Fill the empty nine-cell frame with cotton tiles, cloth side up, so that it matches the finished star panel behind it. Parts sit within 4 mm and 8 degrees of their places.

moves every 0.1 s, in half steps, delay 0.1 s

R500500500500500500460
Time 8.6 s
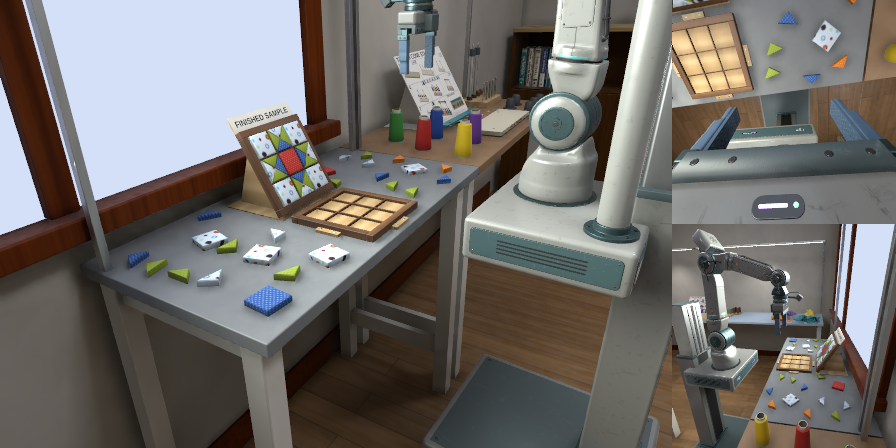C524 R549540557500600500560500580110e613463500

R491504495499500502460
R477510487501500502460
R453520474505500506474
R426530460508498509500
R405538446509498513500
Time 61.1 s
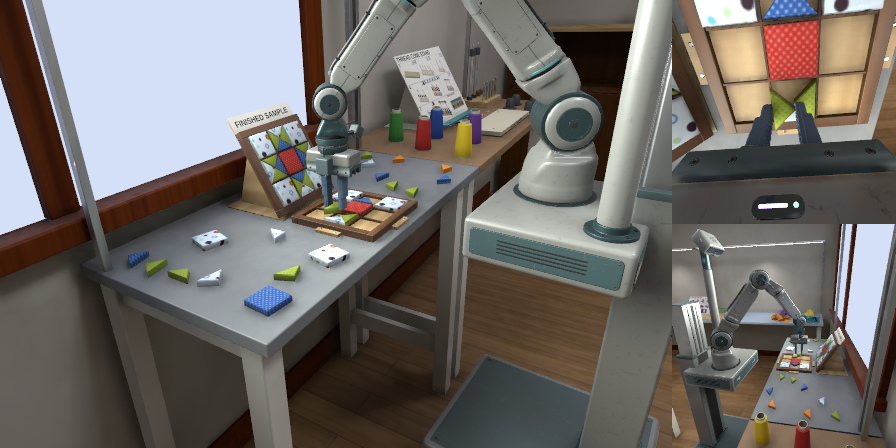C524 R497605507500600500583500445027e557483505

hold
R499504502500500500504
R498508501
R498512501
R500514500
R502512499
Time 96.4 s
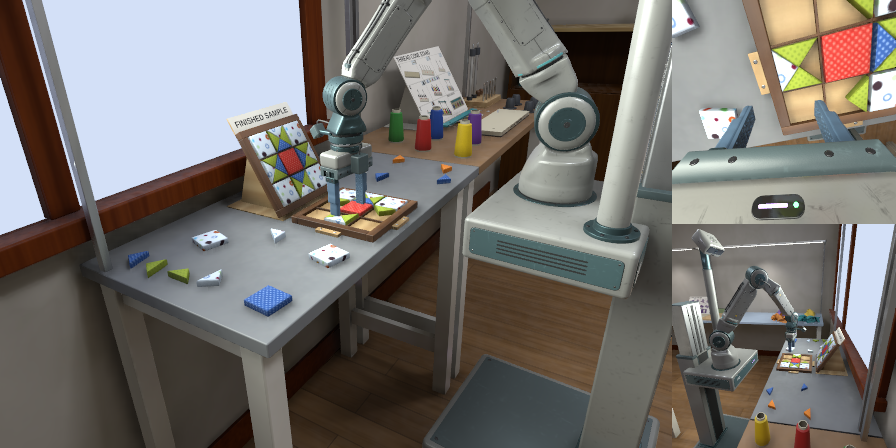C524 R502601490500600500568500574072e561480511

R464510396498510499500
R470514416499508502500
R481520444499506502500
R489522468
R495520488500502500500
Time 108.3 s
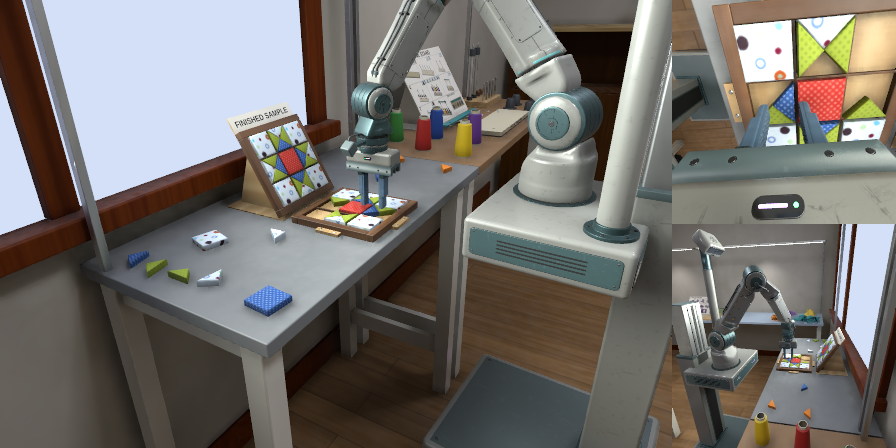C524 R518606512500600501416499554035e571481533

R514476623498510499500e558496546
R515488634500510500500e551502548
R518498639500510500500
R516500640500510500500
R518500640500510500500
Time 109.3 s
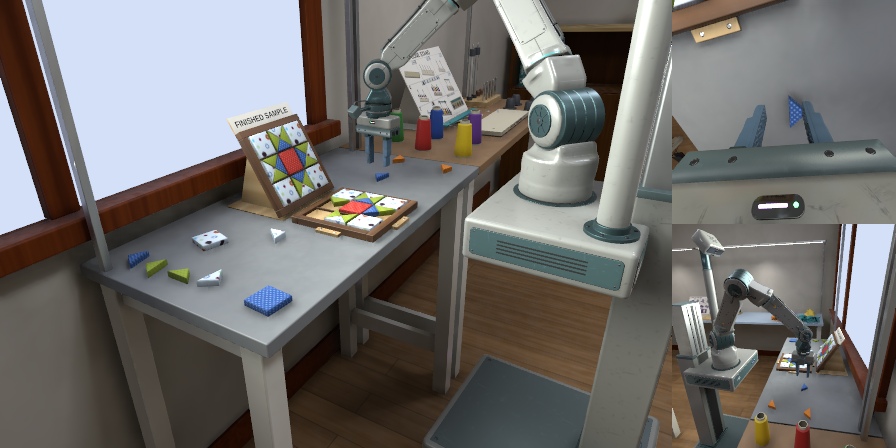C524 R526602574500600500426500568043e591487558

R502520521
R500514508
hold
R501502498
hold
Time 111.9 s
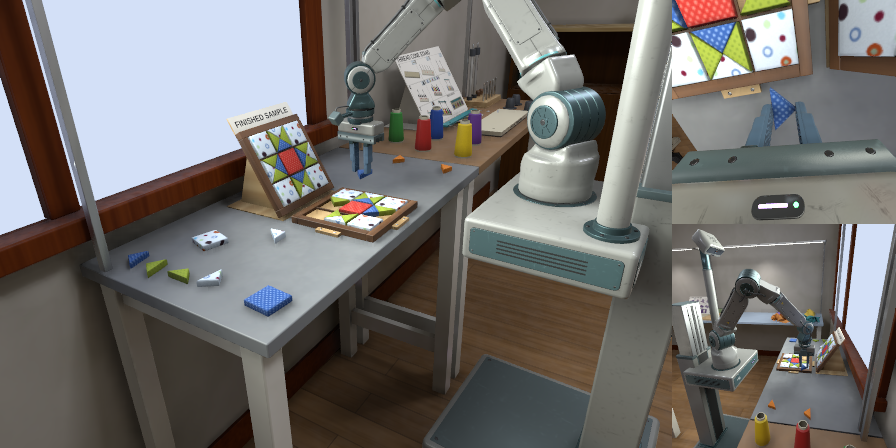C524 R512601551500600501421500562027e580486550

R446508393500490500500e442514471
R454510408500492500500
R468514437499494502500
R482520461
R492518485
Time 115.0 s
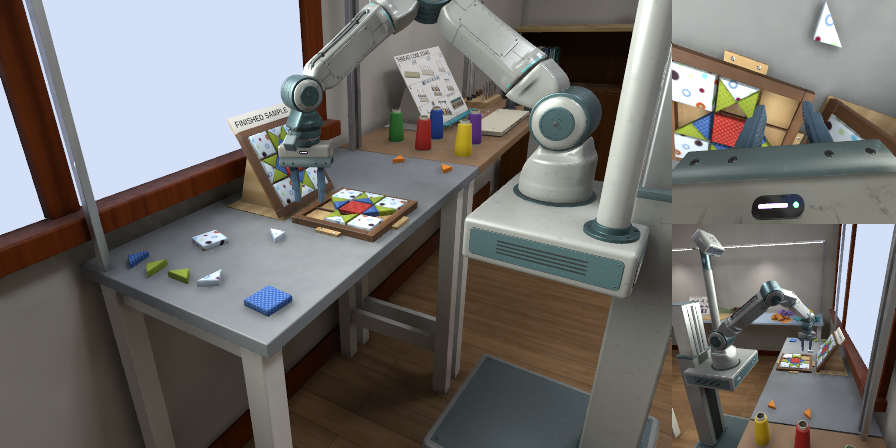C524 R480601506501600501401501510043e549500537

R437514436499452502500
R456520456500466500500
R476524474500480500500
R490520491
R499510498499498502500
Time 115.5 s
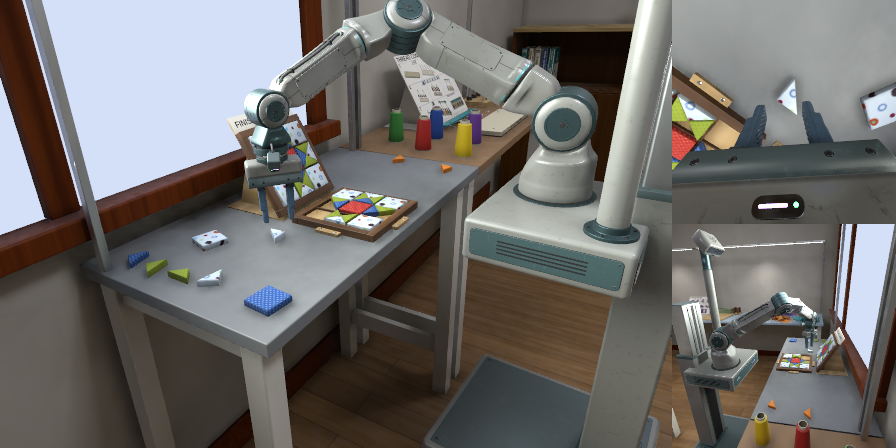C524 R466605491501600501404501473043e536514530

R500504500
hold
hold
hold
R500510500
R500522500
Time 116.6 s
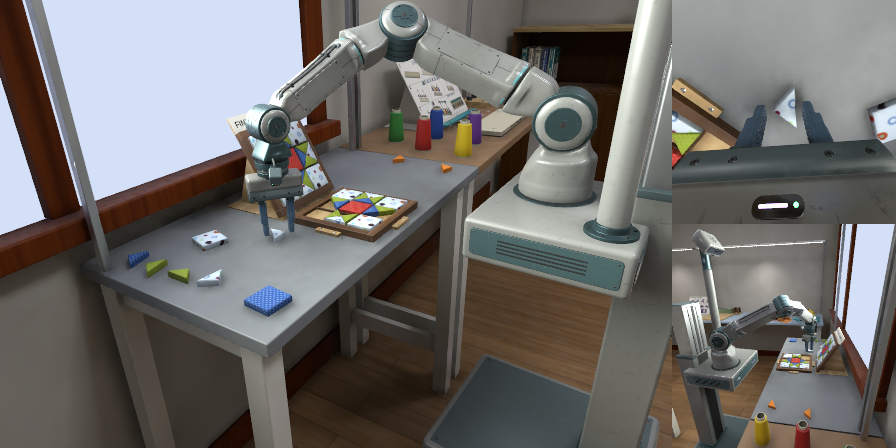C524 R466612491500600500404500472043e535517530

R502500501500500500461
hold
R500498500
R500484500
R505468506500504500500
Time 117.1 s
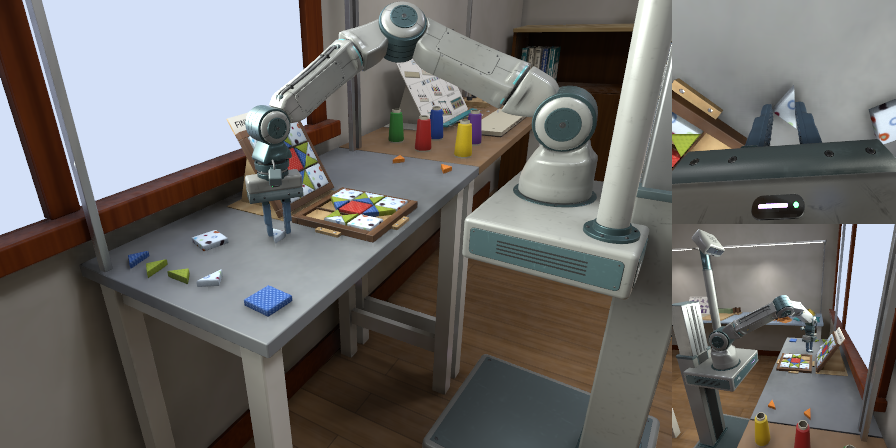C524 R466612491500600500404500472027e535517530

R521452527500518500500
R538446555500536500500
R556458581500552500500e562440545
R566476594500562500500
R571492600499566498500
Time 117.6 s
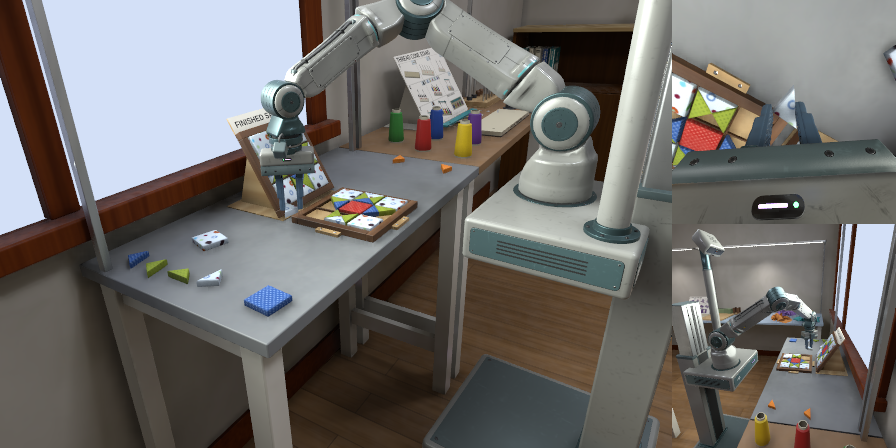C524 R474602503500600501400500500027e544506535

R571498600499566498500
R564506589501560498500
R555510576500552500500
R539516553500536500500
R524518534500522500500
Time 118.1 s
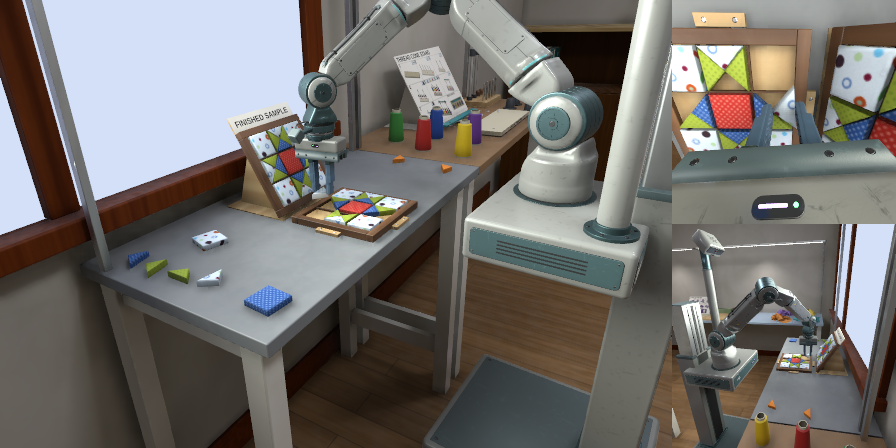C524 R491602525500600500413500550027e559495543

R508516515
R501512502
hold
hold
hold
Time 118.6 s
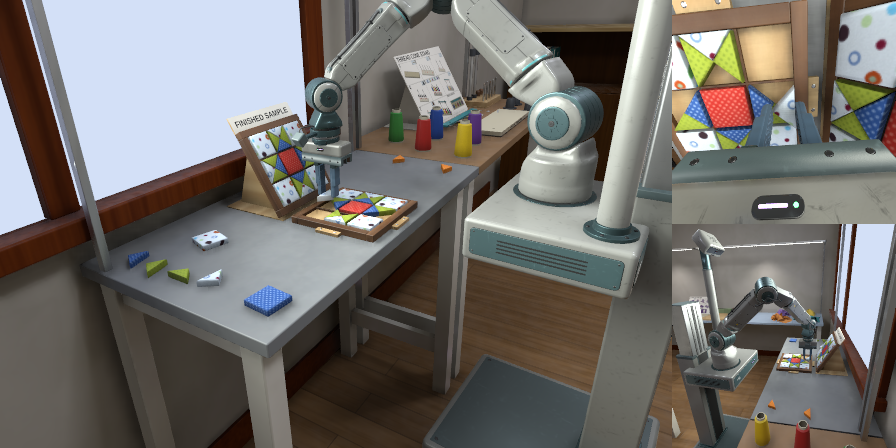C524 R492606528500600500417500555027e561494544

R499502502500500500504
R497506503502502501500
R497510503
R498510501
R502508499
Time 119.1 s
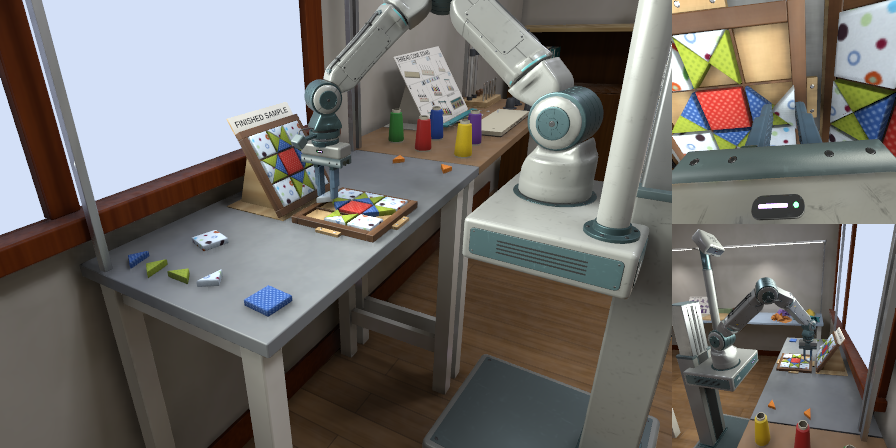C524 R492607528500600501417499556027e560495544

R505506497
R505506497
R502508499500500500510
R500506500500500500508
hold
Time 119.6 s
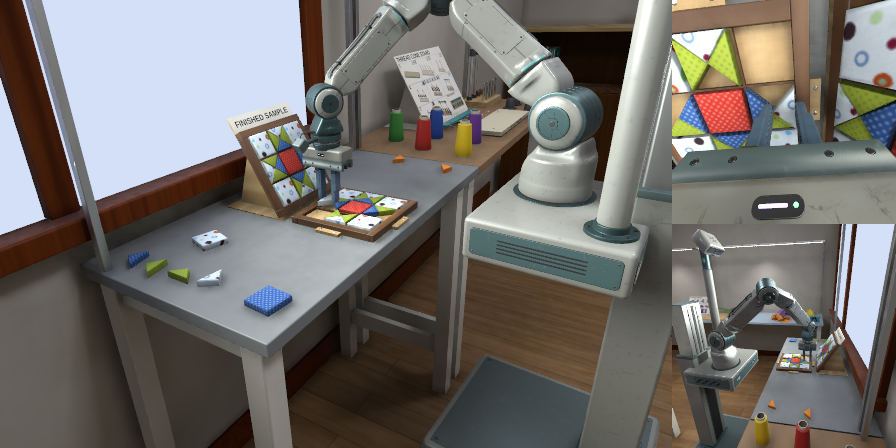C524 R493609528499600501417499556036e559495544

R500500500
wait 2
R500484500499500498500
R500466500e515492506
R500442500
R502430501
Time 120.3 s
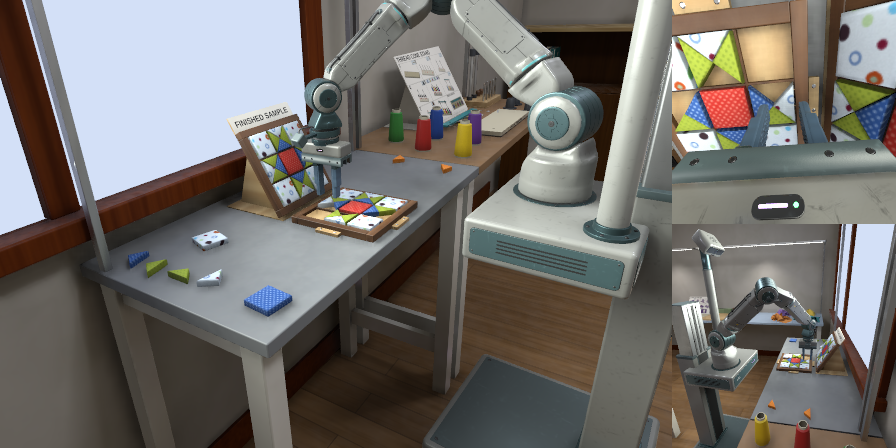C524 R493605528501600500417500556035e560495545

R500436500
R500456500
R500476500
R500486500
hold
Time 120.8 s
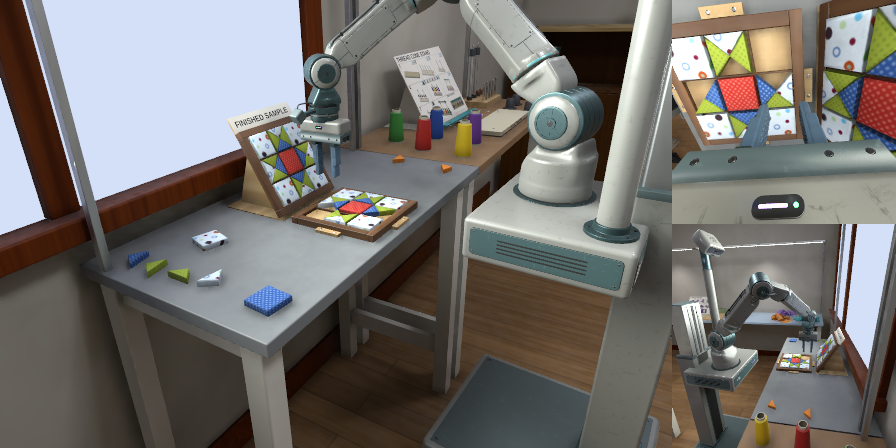C524 R493593528501600500417500556035e566489543

hold
hold
B499500503
B496500511
R500500500 B492500523
B488500537
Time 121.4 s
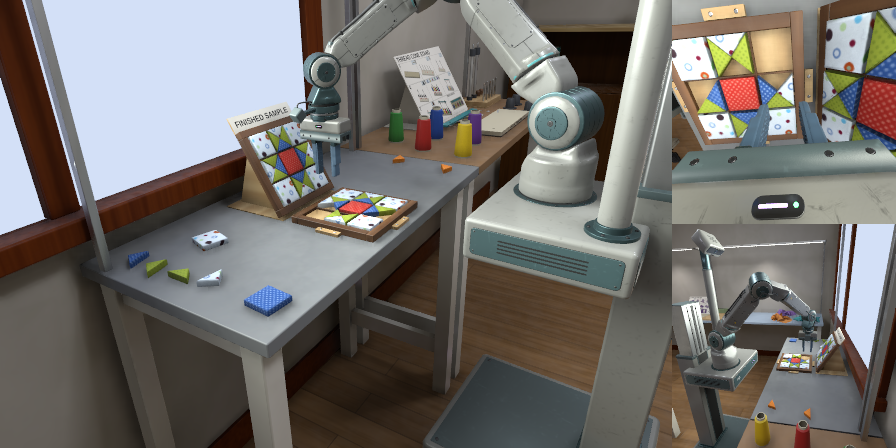C524 R493592526501600500417500555035e566489542

R501498498500498500500 B484499548
R501500498 B481499559
R501500496 B478499567
B475498573
B473498579
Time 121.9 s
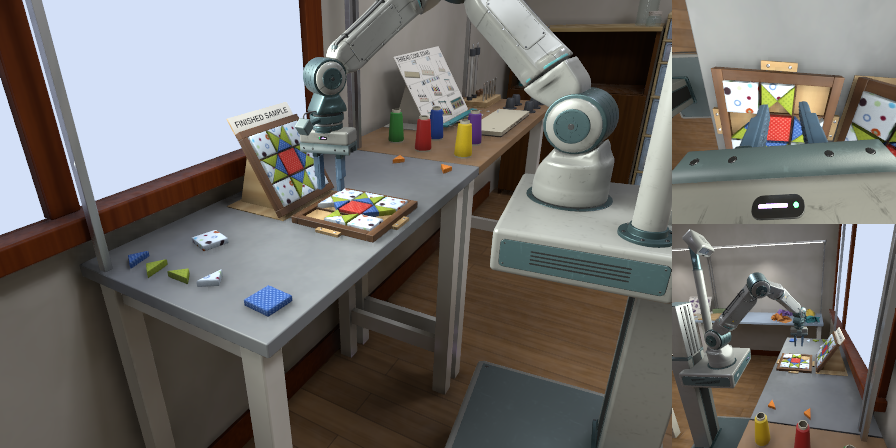C524 R495592498501600500408501539035e565489526

R501498498 B472498582
B471498583
B472498583
B473498581
B474498576
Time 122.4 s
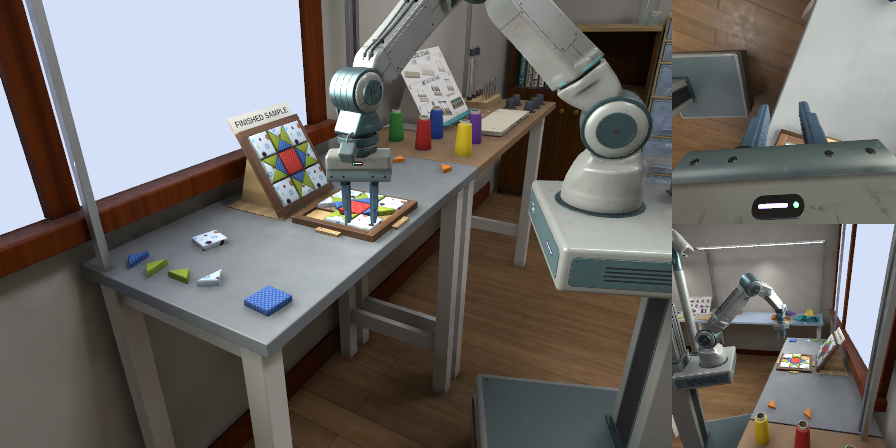C524 R511592454501600500401500512035e570489501

B476498569
B479499561
R499500502 B483499551
B486499540
R499500504 B490499529
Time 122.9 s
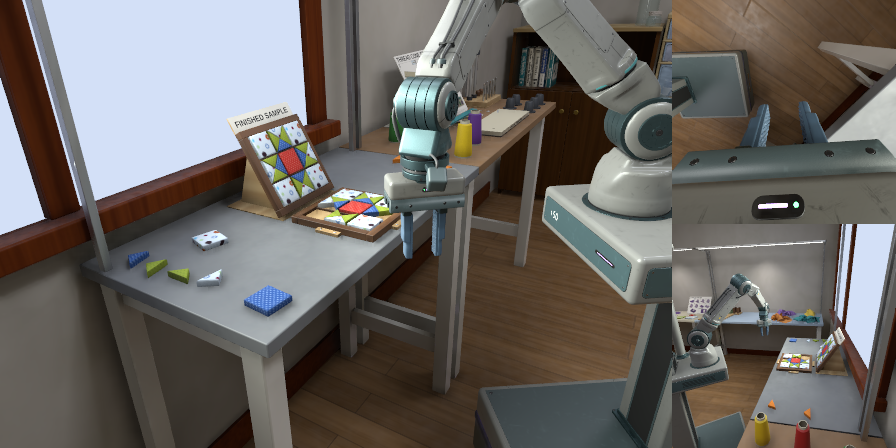C524 R533592422500600501401500488035e579489481

B494499516
R497500503 B500500507
B509500508
B521500519
R499502498 B533501533
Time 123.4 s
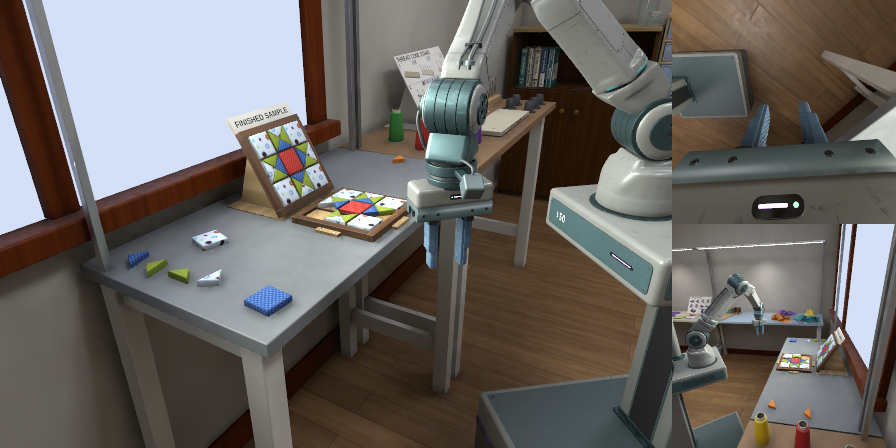C524 R538592415500600501402500482035e580489477

B544502546
B553502555
R499500498 B560503560
R499500498 B566504566
B569505571
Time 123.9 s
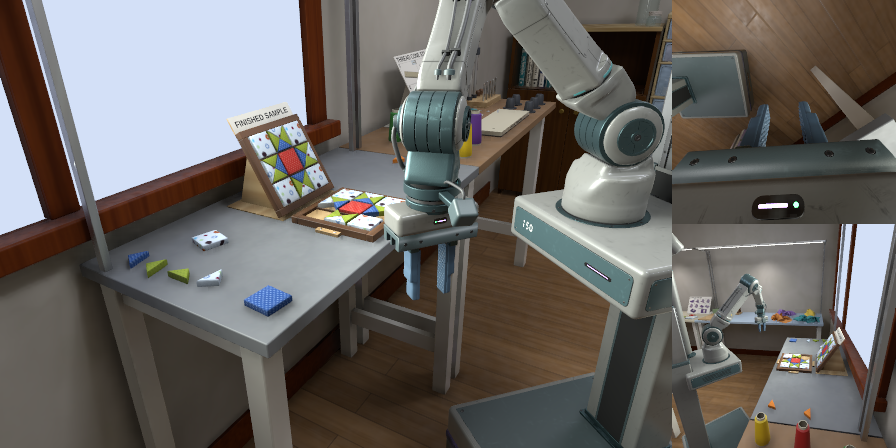C524 R527592392500600500405500467035e560489460

B571505571
B570505569
B568504565
B562504561
B555503554
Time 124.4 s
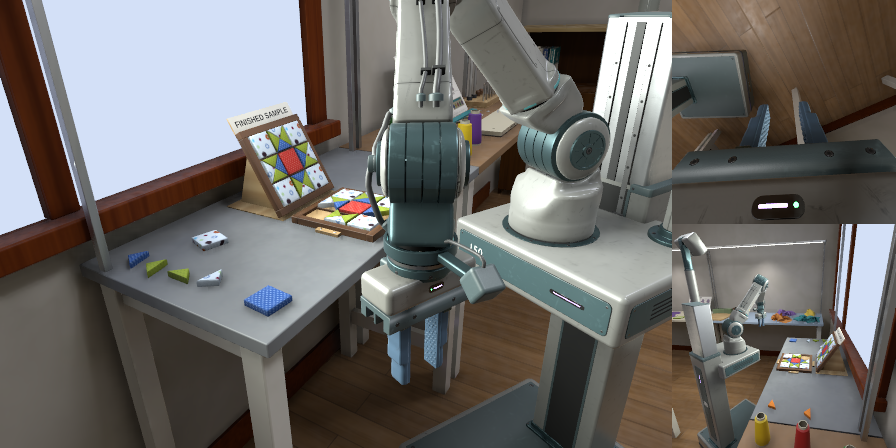C524 R518592353500600501416500445035e533489427

B547503546
B537502534
R499500502 B526501523
B513501510
R499498504
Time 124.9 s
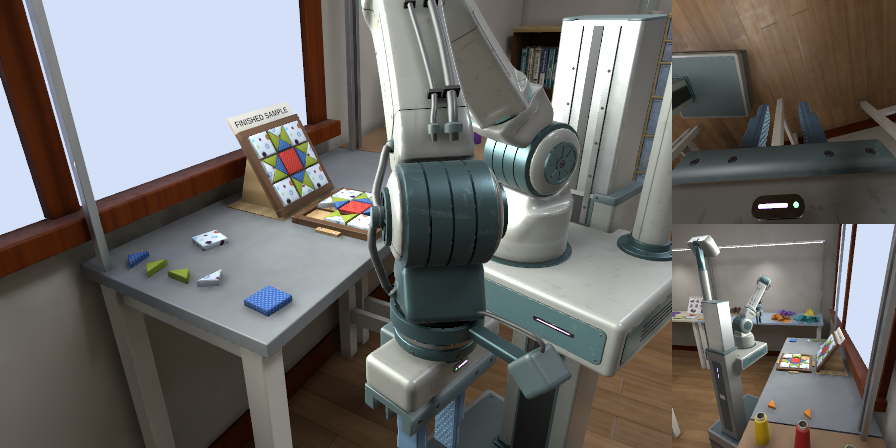C524 R518592329500600501426501433035e521489404

R499498504
hold
hold
hold
hold
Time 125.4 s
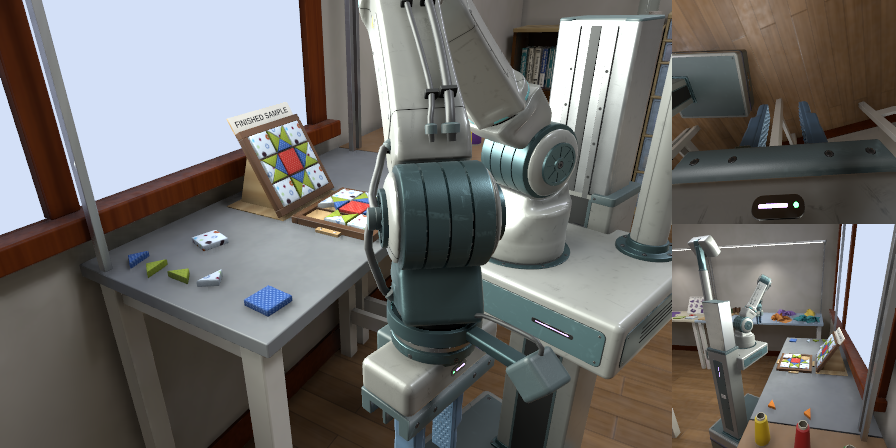C524 R517592328500600501426500433035e521489403

R492500514500508500537 B500500500
R483502530500518500500
R467502557499532502500
R457504577500544500500
R446504595500556500500
R441506604500562500500
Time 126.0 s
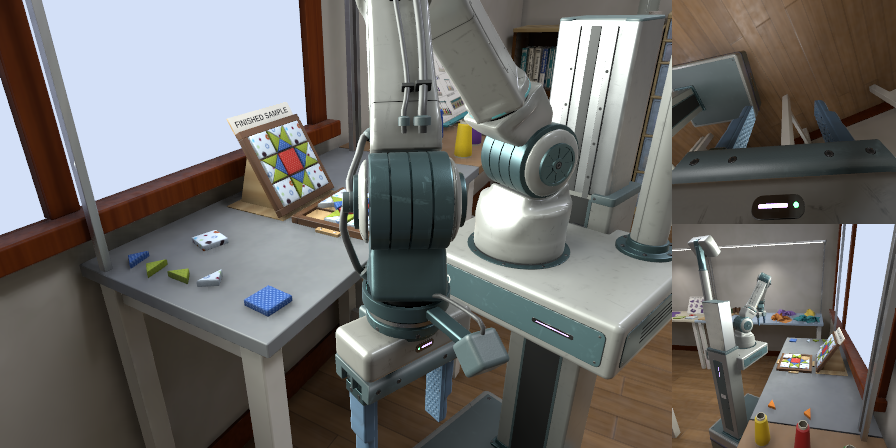C524 R511593339500600500414500449072e522485410

R437506609500564500500
R437504609500564500500
R437504609500564500500
R440506607500562500500e509486548
R439506609501562498500
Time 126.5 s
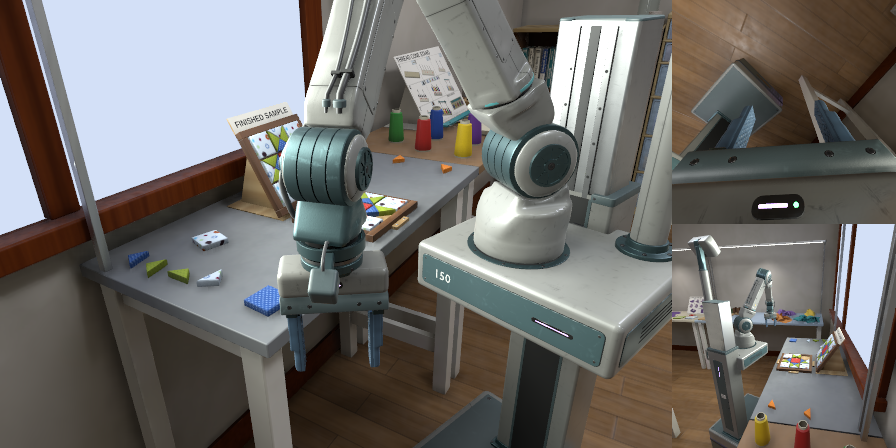C524 R496594366500600500400500503072e527478424

R437506609502564499500
R437506609502564501500
R438506607502564501500
R437506609500564500500
R438506607500564500500
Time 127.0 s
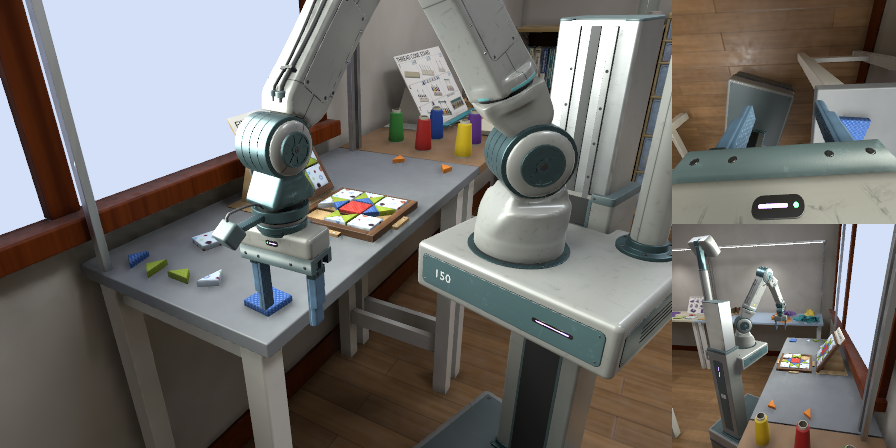C524 R480596394500600500417500556072e528476434

R438506607500562500500
R440504607502562501500
R437506609502562501500e479514536
R437506609500564500500
R437506609500564500500
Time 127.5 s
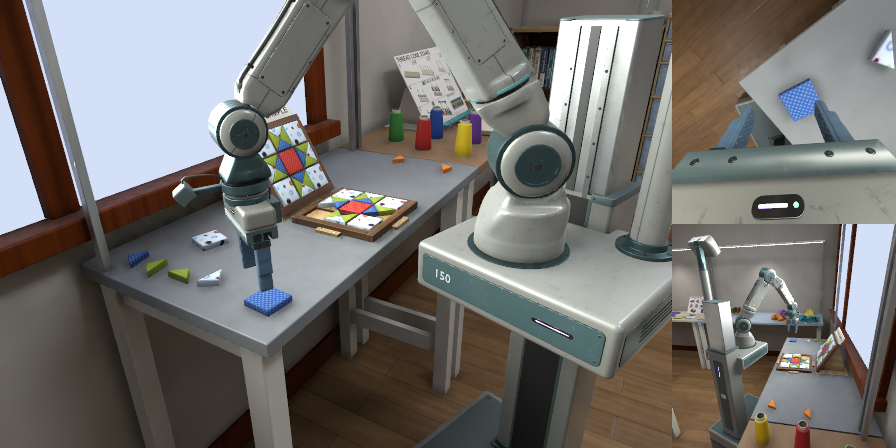C524 R465597421500600500460500591072e524478443

R439506609500564500500
R440506607502564501500
R439506609502562501500
R438506607502562501500
R438506607500564500500
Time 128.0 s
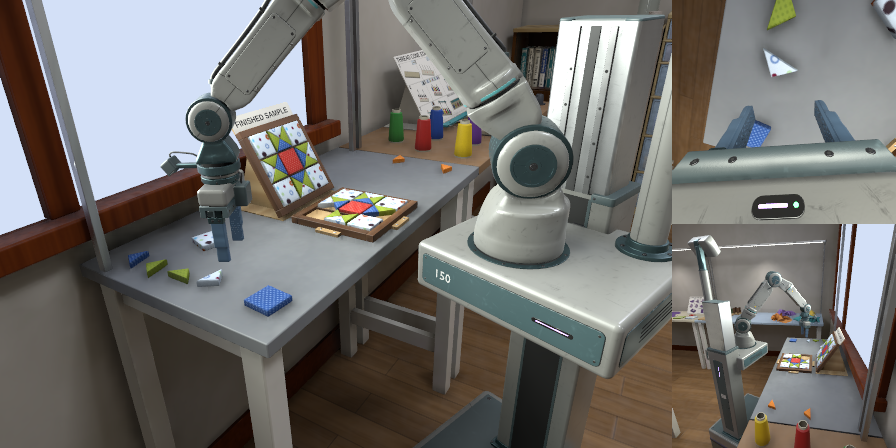C524 R449599449500600500515500599072e517484451

R438508607500564500500e460544538
R440510607500562500500
R444514600502556501500
R450518586501550502500
R464524558501536502500
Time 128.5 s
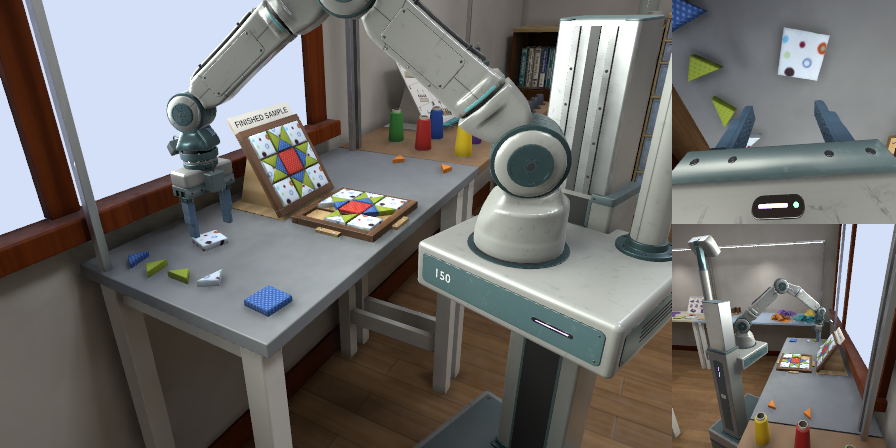C524 R434601476501600500565500576072e506496460

R479526538500522500500
R491522516500510500500
R498514506
R500506500
hold
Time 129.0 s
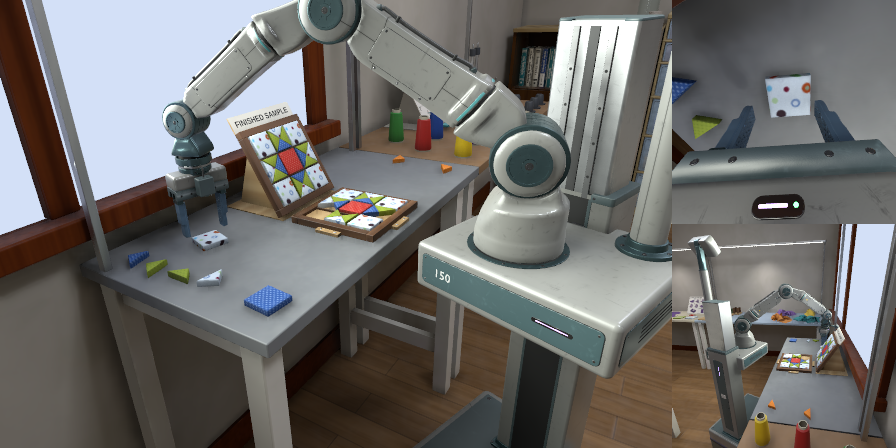C524 R429606485500600500578500562072e501503463

hold
hold
R504510507502500501500
R504522516502502501500
R502528513
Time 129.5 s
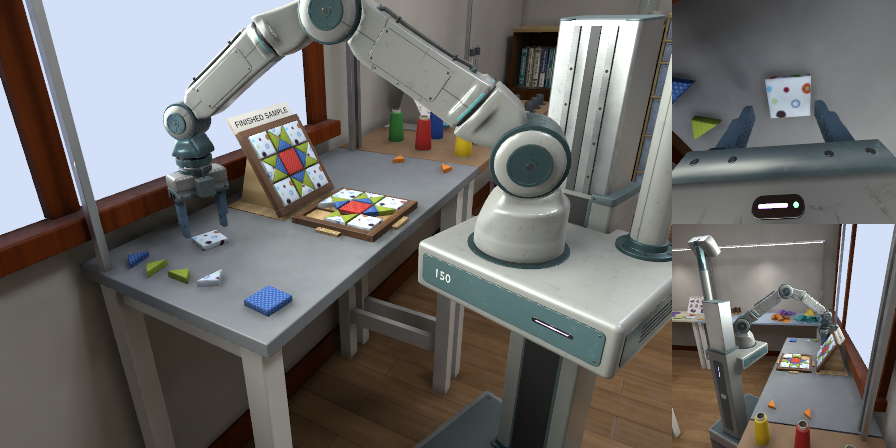C524 R429607486500600500578500563072e501503463

R500526506
R500516500
R500508500500500500460
R500502500500500500460
R500502500500500500460
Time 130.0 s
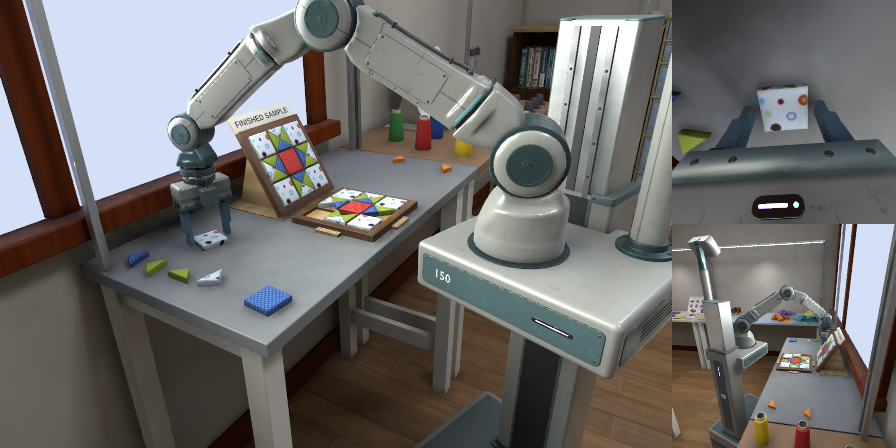C524 R429612487500600500579500562071e499506464

R500500500500500500490
R500498500500500500490
R502484501500500500490
R508468502500498500500
R533448509500494500500
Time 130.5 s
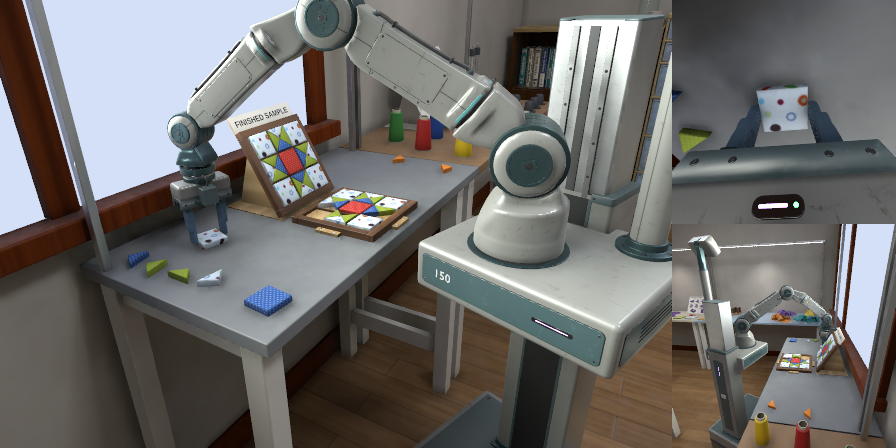C524 R429611488500600500578500562056e500506464

R564442516500490500500
R599454526500486500500
R619476534500482500500
R629492544498482499500e580442527
R627498549499480498500e577452530
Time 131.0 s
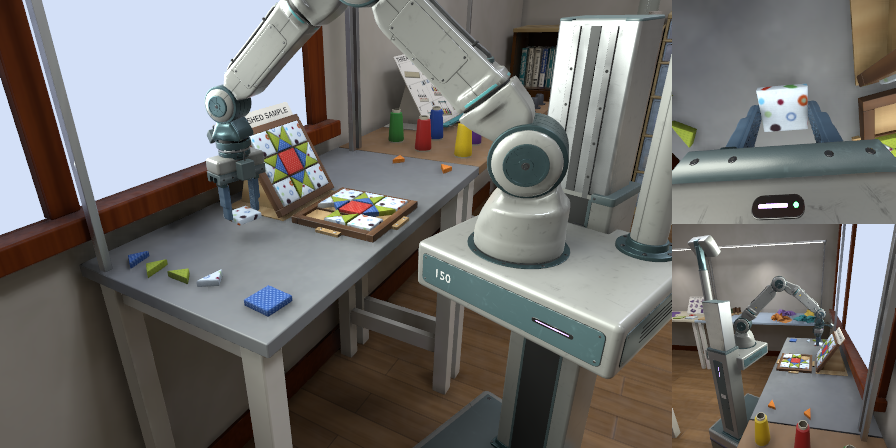C524 R451601494499600501571500571056e513491465

R625500557501480498500
R618500561501480498500
R605504562500484500500
R588508557500486500500
R561518541501490498500
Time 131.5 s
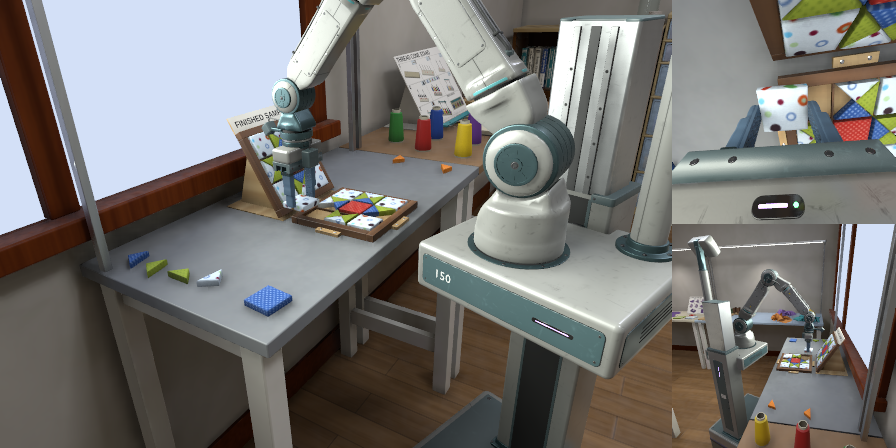C524 R480601508499600500559500581056e531481473

R535522525501494498500
R514520510
R505512504
R502506501
hold
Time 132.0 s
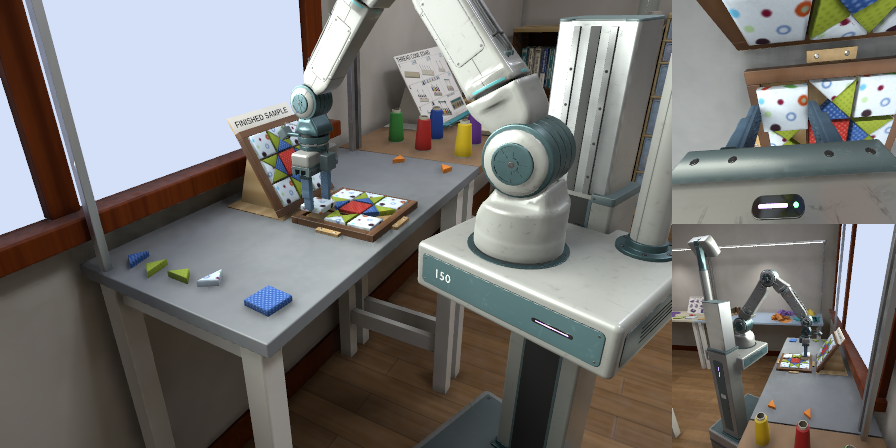C524 R487605513500600500555500583056e533481477

hold
hold
R500504500500498500504
R500510500
R500514500
R500512500
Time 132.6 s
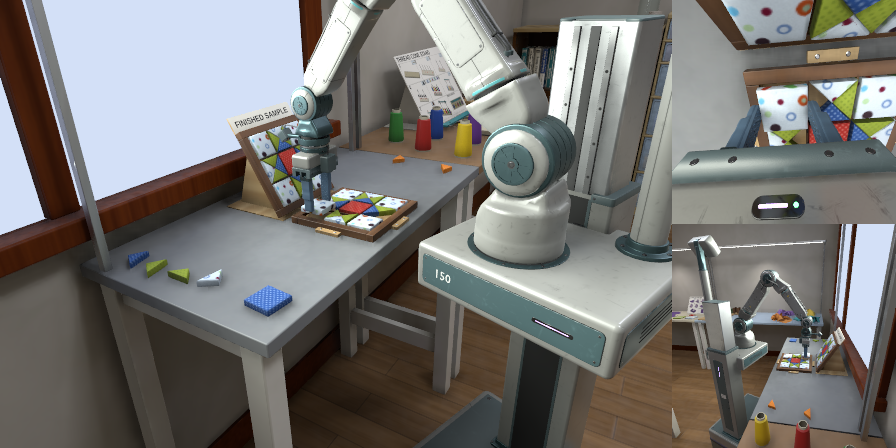C524 R487607513500600500555500584056e533482477

R500510500499500502500
R500510500
R502510501
R500512500498500499510
R500510500498500499508
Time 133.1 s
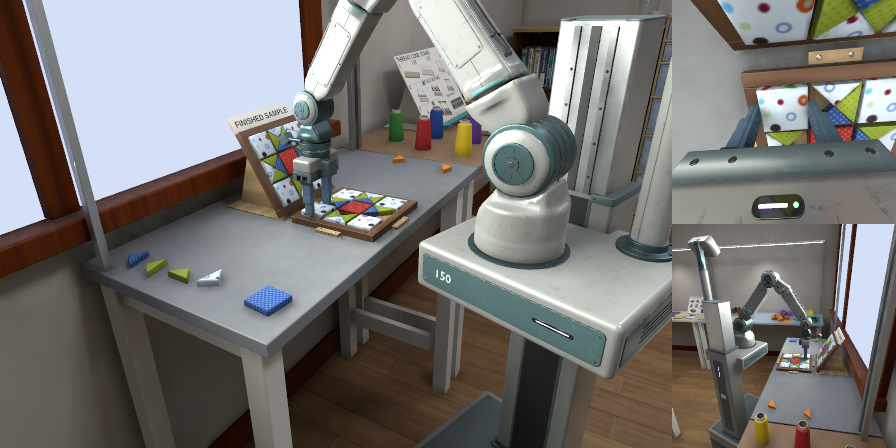C524 R487609513499600501555500584056e532483478

R500500500
R499484498
R491470495
R467460484502498501500
R439458468503496503503
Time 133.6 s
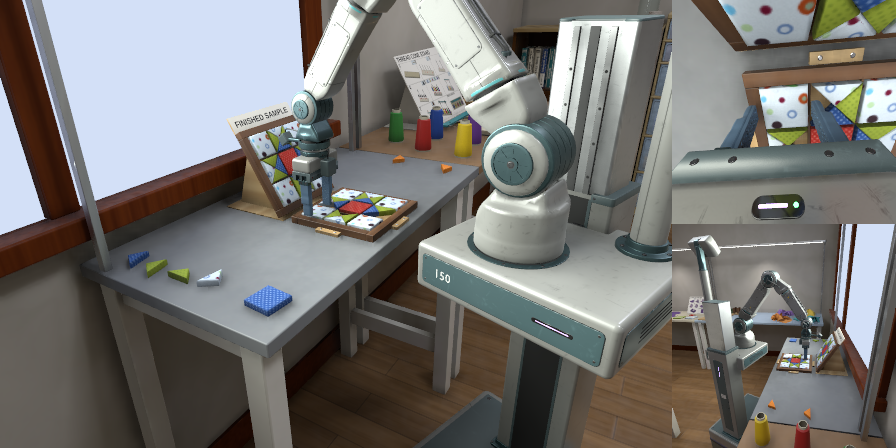C524 R487607512499600500555501584064e533482478

R410468453503492505500
R395480447503492505500
R388494442503492505500e452522480
R384498439504492507500e449526481
R386500440504490507500
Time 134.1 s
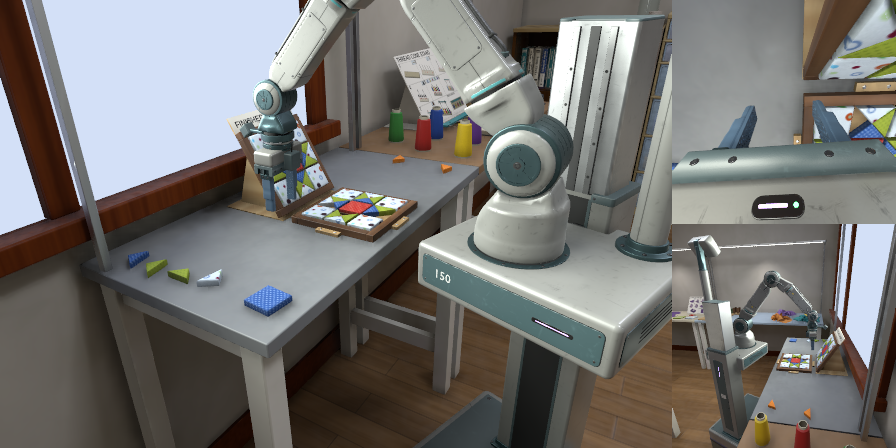C524 R464600501496600502550500587067e525484471

R386500442504490507500
R384500441504492507500
R386500442504492507500
R386500440504490509500
R386500440502490509500
